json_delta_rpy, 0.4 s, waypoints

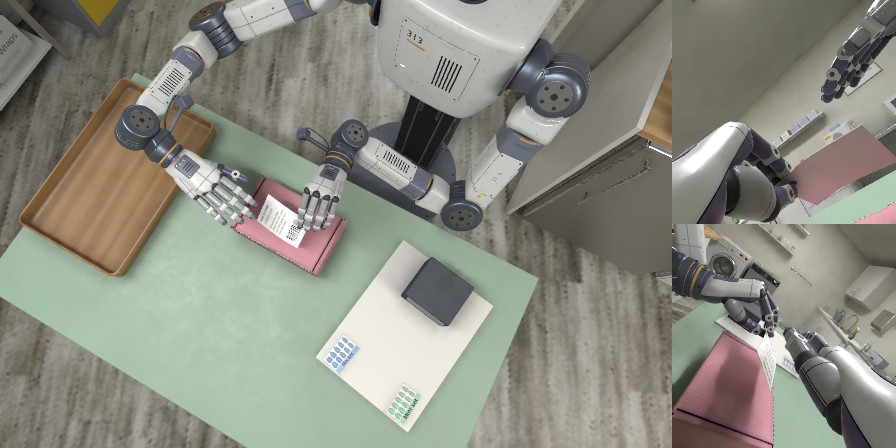R 554 -232 166, 0 39 -92, 7 92 39, 29, tips 55 104 74, 27 143 97, 4 153 102, -17 145 97, -40 123 85. L 515 -56 161, 87 18 -47, -46 -9 -88, 0, tips 15 -42 124, 21 -52 125, 4 -52 126, -12 -47 122, -28 -49 110. Base. Camera 650 124 1055, -19 -13 -97, -56 83 -1

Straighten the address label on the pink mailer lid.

{"right": {"position": {"x": -47.1, "y": -32.4, "z": -56.6}, "rotation": {"roll": -10.0, "pitch": 0.1, "yaw": -11.3}, "middle": {"middle_x": 0.1, "middle_y": 0.1, "middle_z": -0.1}, "ring": {"ring_x": -0.1, "ring_y": 0.0, "ring_z": 0.0}, "little": {"little_x": 0.8, "little_y": -0.1, "little_z": 0.8}}, "left": {"position": {"x": -9.3, "y": -4.7, "z": -46.9}, "rotation": {"roll": 0.0, "pitch": 0.1, "yaw": 0.2}, "thumb": {"thumb_x": 0.0, "thumb_y": -7.0, "thumb_z": -2.0}, "index": {"index_x": 0.0, "index_y": 5.0, "index_z": -2.0}, "middle": {"middle_x": 0.2, "middle_y": 4.3, "middle_z": -2.1}, "ring": {"ring_x": 0.0, "ring_y": 0.1, "ring_z": 0.0}}, "base": {"forward": 0.1, "left": -0.1, "turn_left": 0.0}}
